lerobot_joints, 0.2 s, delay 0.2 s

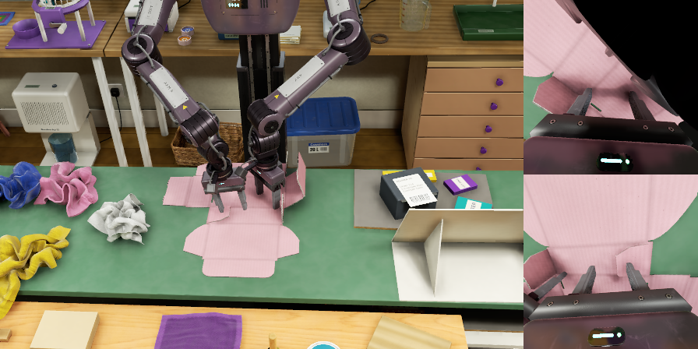R joints 64 13 -87 55 -66 -11 128, 534 -32 29, 0 17 -99, 0 -99 -17, 56. L joints 75 13 -113 72 -61 -6 100, 480 62 15, 0 0 -100, -76 -65 0, 68. Torso joints 820. Base. Camera 1765 204 1203, -76 -9 -65, -8 100 -5
{"right_j1.pos": 64.2, "right_j2.pos": 12.5, "right_j3.pos": -87.2, "right_j4.pos": 55.3, "right_j5.pos": -66.4, "right_j6.pos": -10.9, "right_j7.pos": 127.7, "right_grip.pos": 51, "left_j1.pos": 75.4, "left_j2.pos": 13.4, "left_j3.pos": -112.8, "left_j4.pos": 71.6, "left_j5.pos": -61.0, "left_j6.pos": -5.7, "left_j7.pos": 99.9, "left_grip.pos": 62, "t1.pos": 819.9, "forward.pos": 0.0, "left.pos": 0.0, "turn_left.pos": 0.0}

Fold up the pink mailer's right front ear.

{"right_j1.pos": 67.4, "right_j2.pos": 23.4, "right_j3.pos": -85.4, "right_j4.pos": 74.2, "right_j5.pos": -74.3, "right_j6.pos": -13.9, "right_j7.pos": 136.8, "right_grip.pos": 51, "left_j1.pos": 74.1, "left_j2.pos": 12.7, "left_j3.pos": -113.5, "left_j4.pos": 69.6, "left_j5.pos": -59.6, "left_j6.pos": -5.8, "left_j7.pos": 99.2, "left_grip.pos": 62, "t1.pos": 818.7, "forward.pos": 0.0, "left.pos": 0.1, "turn_left.pos": 0.0}
